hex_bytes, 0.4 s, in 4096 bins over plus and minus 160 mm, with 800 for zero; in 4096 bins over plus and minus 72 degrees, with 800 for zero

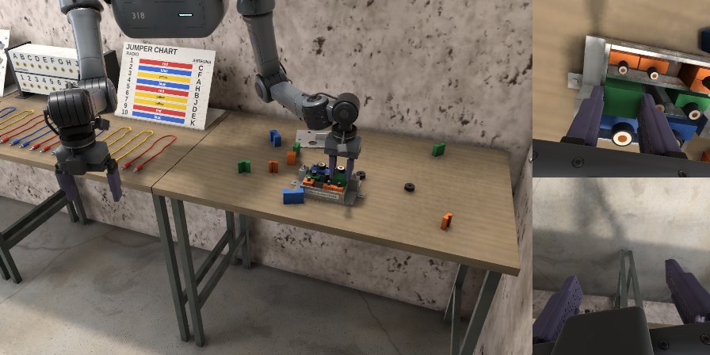R -400 563 813, 0 100 0, -100 0 6, 94. L 199 705 1091, 0 100 0, -93 0 37, 38. Base. Camera 775, -1 55 84, 100 3 0

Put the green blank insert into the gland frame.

80080080080080080000080580883D8008008006F4800800800
